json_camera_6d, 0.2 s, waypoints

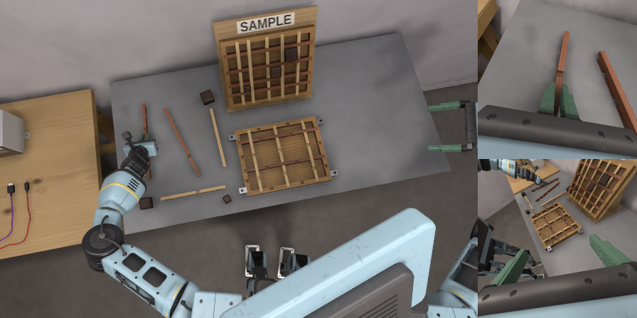R 546 -87 802, -81 2 59, 16 -96 25, 110. L -374 -90 1143, -10 -55 83, 99 -14 2, 11. Base. Camera 1113, 0 -22 -98
{"right": {"position": [0.546, -0.087, 0.802], "rotation": [-0.566, -0.295, -0.770, 0.157, -0.955, 0.250], "gripper": 0.110}, "left": {"position": [-0.374, -0.090, 1.143], "rotation": [-0.100, -0.822, -0.561, 0.990, -0.137, 0.025], "gripper": 0.011}, "base": [0.000, 0.000, 0.000]}

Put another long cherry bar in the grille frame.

{"right": {"position": [0.546, -0.087, 0.802], "rotation": [-0.566, -0.295, -0.770, 0.158, -0.955, 0.250], "gripper": 0.110}, "left": {"position": [-0.374, -0.092, 1.133], "rotation": [-0.100, -0.822, -0.561, 0.990, -0.137, 0.025], "gripper": 0.000}, "base": [0.000, 0.000, 0.000]}
